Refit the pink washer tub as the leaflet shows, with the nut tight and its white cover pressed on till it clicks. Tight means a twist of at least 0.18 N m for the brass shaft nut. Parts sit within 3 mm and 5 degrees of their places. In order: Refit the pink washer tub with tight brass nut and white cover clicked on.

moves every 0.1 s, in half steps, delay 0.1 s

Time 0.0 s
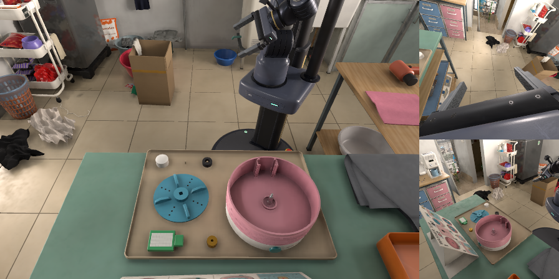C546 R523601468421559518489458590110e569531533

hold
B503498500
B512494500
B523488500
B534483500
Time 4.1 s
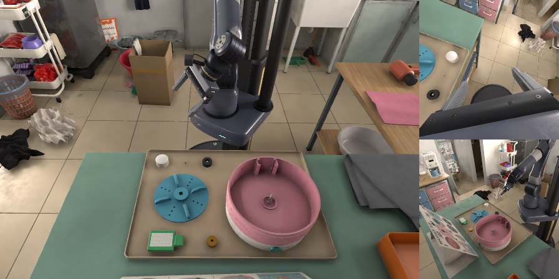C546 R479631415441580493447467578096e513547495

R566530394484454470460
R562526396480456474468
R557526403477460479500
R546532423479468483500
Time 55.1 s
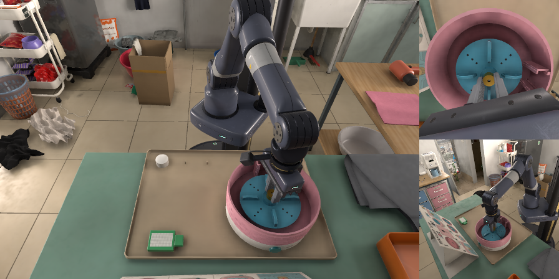C546 R539645339500600499478501598023e525563420

R498498502502608500500
R498498502502608500500
R498498502500608500500
R498498502502604500500
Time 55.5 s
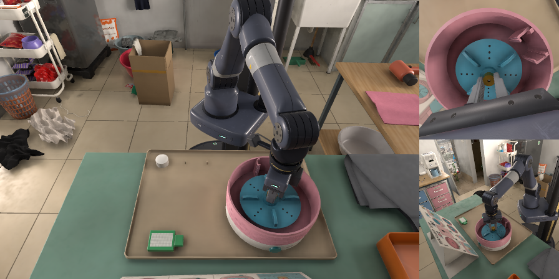C546 R539645339499600499554501584023e525563420

R499498504502606500500
R499498504500606500500
R499498504500600500500
R499498504500564500500
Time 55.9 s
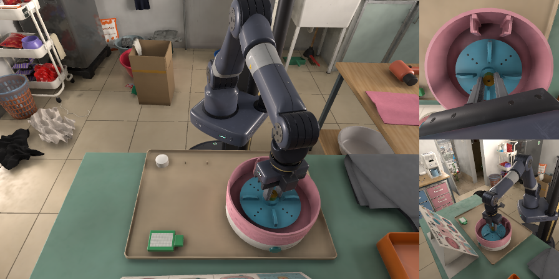C546 R539645339499600499598501521023e525563420

R499498504500524500500
hold
hold
R499498504500514500500
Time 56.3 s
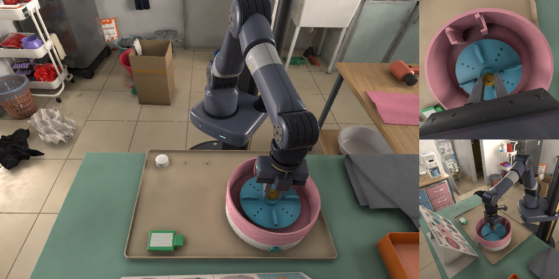C546 R539645339499600499600501493023e525563420

R499498504500528500500
R499498504500534500500
R499498504500534500500
R499498504500534500500
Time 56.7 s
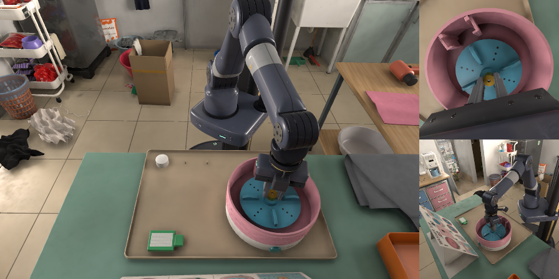C546 R539645339499600499597500476023e525563420

R499498504500534500500
R501498504500534500500
R501498504500534500500
R501498504500534500500
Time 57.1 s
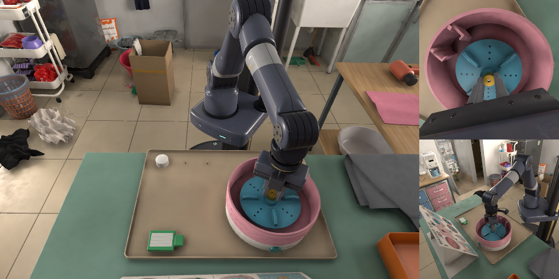C546 R539645339499600499588500452023e525563420

R501498504500536500500
R499498504500536500500
R501498504500532500500
R501498504500526500500
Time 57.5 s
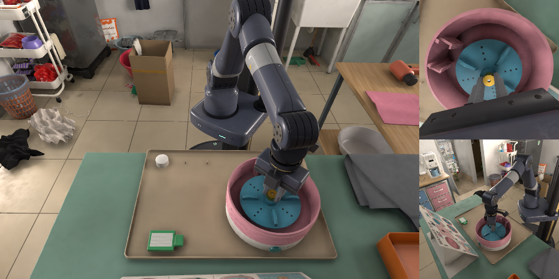C546 R539645339499600499573500432023e525563420

R498498502500498500500
hold
hold
hold
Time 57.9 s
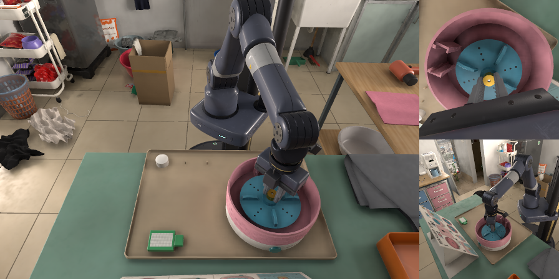C546 R539645339499600499569500427023e525563420

hold
R498498502500506500500
R498498502500514500500
R498498502500514500500
hold
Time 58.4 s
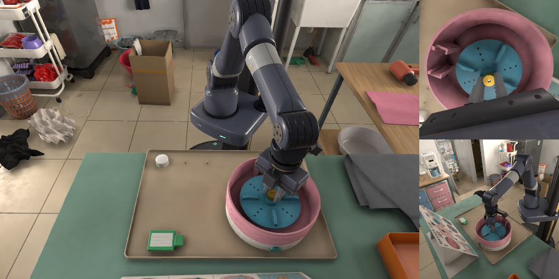C546 R539645339499600499565500424023e525563420

hold
R500498502500504500514
hold
hold
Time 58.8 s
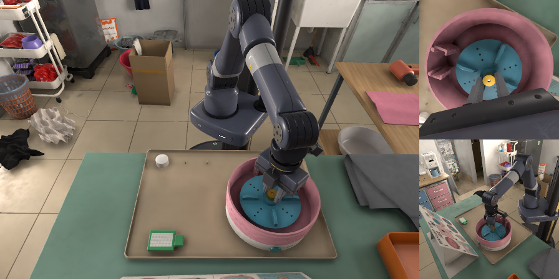C546 R539645339499600499564500423031e525563420

hold
hold
R498498502
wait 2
R491464507496484499500
R478434513494464499500
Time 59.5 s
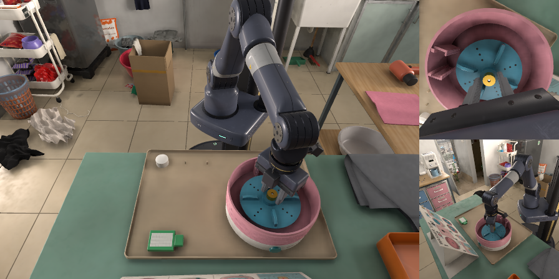C546 R539645339499600499563500423037e525563420

R453434525490444501500
R430458536486428504500
R419476542485422506500
R417490542487420510521
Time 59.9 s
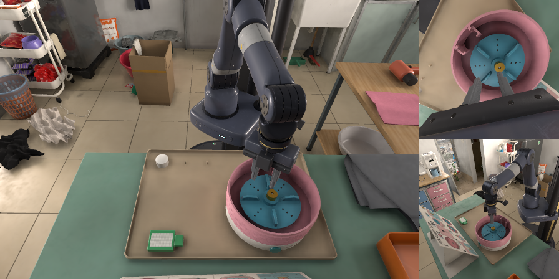C546 R530633344500600492588496452037e520556430

R421498539488420514500
R425500539488422518500
R425498539487422522500
R428498536489424524500
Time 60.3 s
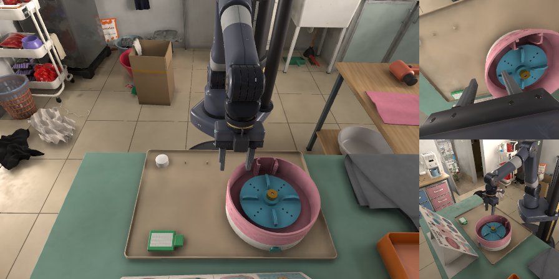C546 R513632353498598482599504511058e514550444

R429498538492422527500
R430500536494424529500
R430500536496426533500
R430498536499428535500
